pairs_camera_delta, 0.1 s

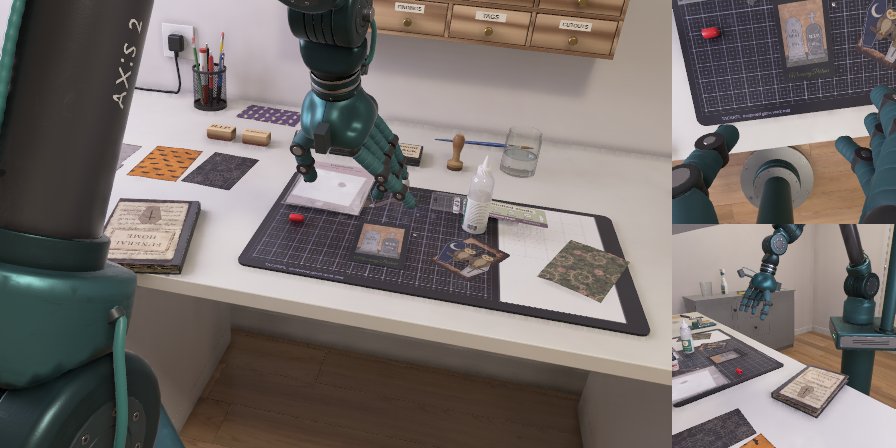R 9 -65 857, 6 67 74, 95 19 -25, 93, tips 0 -48 147, 35 74 147, 12 74 147, -12 53 147, -35 104 128. Camera 536, 6 -87 -49

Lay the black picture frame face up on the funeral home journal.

position x=+26 y=+4 z=+45 rotation rx=-0.5 ry=-2.5 rz=-1.8 grip=-6 thumb thumb_x=+0 thumb_y=+7 thumb_z=-2 ring ring_x=+0 ring_y=+0 ring_z=+0 little little_x=+0 little_y=-1 little_z=+1
